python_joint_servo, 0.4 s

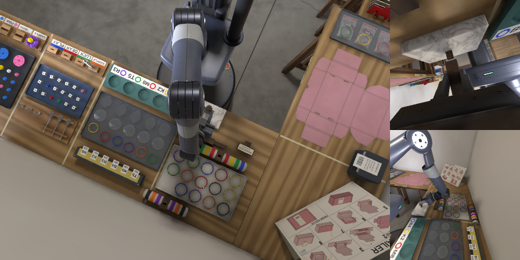R joints -25 64 86 21 88 -168, 278 192 88, -87 -1 -49, 2 -100 0, 27. Torso joints 541. Base. Camera 441 212 1108, -6 -4 -100, -43 91 -1
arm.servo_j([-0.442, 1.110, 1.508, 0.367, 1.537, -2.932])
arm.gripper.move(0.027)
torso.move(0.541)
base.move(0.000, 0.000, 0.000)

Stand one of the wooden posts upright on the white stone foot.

arm.servo_j([-0.442, 1.135, 1.500, 0.367, 1.522, -2.938])
arm.gripper.move(0.000)
